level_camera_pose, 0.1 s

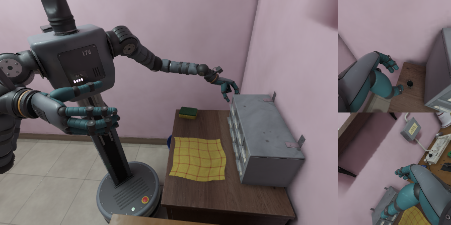R -155 198 319, 87 10 49, 48 10 -87, 96, tips 15 -12 123, 21 106 124, 4 106 125, -13 107 122, -28 104 102. L 296 553 805, 30 84 -44, -87 5 -49, 40, tips 15 -19 124, 24 -74 125, 6 -74 125, -10 -40 66, -22 -39 60. Camera 642, -5 61 79, 100 8 0
R461550330587510549548510413096t500500500i500500500m500500500r500500500l500500500 L574638451530584456413505451040t500500500i500500500m500500500r500500500l500500500

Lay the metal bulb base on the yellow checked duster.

L575641450531584456413505450040
